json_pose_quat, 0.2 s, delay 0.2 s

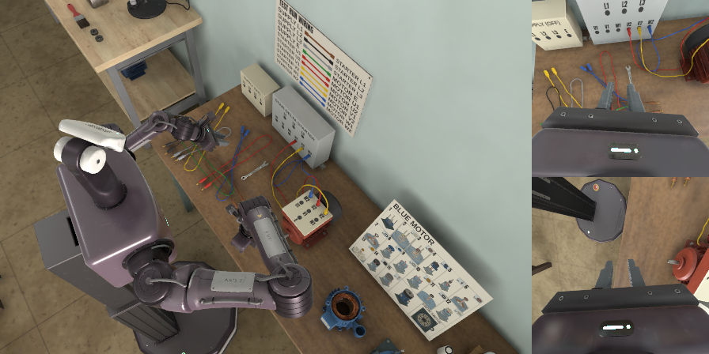R 329 -100 234, -15 8 -99, 92 39 -11, 27. L 444 306 249, 66 0 -76, -6 -100 -5, 24. Base. Camera 178 -538 1520, 23 43 -87, 88 -47 0
{"right": {"position": [0.329, -0.100, 0.234], "rotation": [0.084, -0.554, -0.828, 0.007], "gripper": 0.027}, "left": {"position": [0.444, 0.306, 0.249], "rotation": [0.013, -0.936, 0.038, -0.350], "gripper": 0.024}, "base": [0.000, 0.000, 0.000]}

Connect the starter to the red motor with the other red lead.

{"right": {"position": [0.329, -0.107, 0.233], "rotation": [0.090, -0.554, -0.828, 0.006]}, "left": {"position": [0.445, 0.299, 0.250], "rotation": [0.015, -0.936, 0.039, -0.349]}, "base": [-0.008, 0.029, 0.055]}
